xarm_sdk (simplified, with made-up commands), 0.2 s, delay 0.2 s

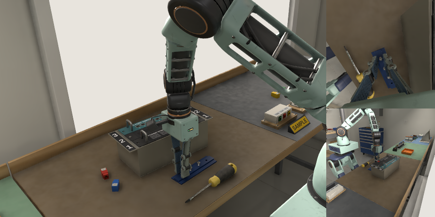R 461 50 35, 0 0 -100, 99 -10 0, 17. Base. Camera -154 602 639, 70 -57 -44, -65 -76 -6
arm.set_servo_cartesian([460.6, 49.8, 34.6, -179.8, -0.2, 84.1])
arm.set_gripper_position(107)
base.move(0.0, 0.0, 0.0)

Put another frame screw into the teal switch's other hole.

arm.set_servo_cartesian([460.7, 49.8, 34.2, -179.8, -0.3, 84.0])
arm.set_gripper_position(3)
base.move(0.2, 0.0, 0.0)
